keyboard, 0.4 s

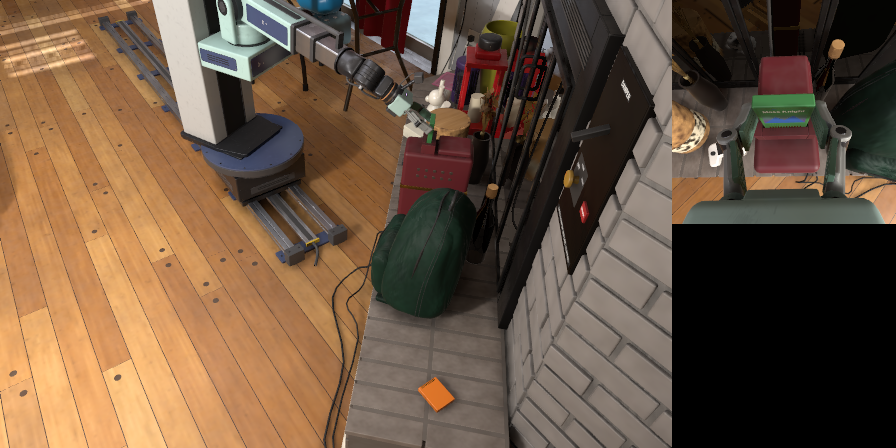R 276 802 1294, 80 58 -15, -19 1 -98, 59. Base. Camera 1214, 0 69 73, 100 0 0

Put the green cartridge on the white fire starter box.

> a28 r28 w48 i7 e13 j5 x10
